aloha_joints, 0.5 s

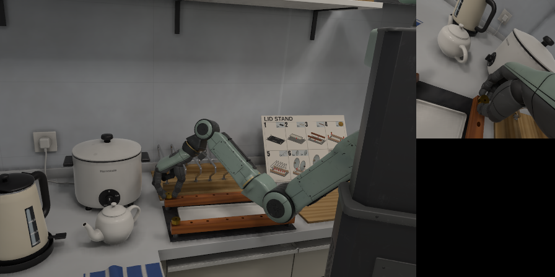R joints -66 33 91 22 -94 -31, 260 623 71, 0 0 -100, -25 97 0, 17, tips 19 38 148, 31 73 150, 8 74 150, -13 50 68. Torso joints 544. Base. Camera -761 240 619, 93 23 -30, 25 -97 5
[-1.147, 0.581, 1.587, 0.387, -1.635, -0.538, 0.15, 0.019, 0.038, 0.148, 0.031, 0.073, 0.150, 0.008, 0.074, 0.150, -0.013, 0.050, 0.068, 0.544, 0.000, 0.000, 0.000]

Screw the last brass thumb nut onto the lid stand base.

[-1.194, 0.536, 1.672, 0.220, -1.595, -0.305, 0.02, 0.023, 0.060, 0.141, 0.029, 0.062, 0.145, 0.007, 0.061, 0.144, -0.013, 0.051, 0.068, 0.544, 0.000, 0.000, 0.000]
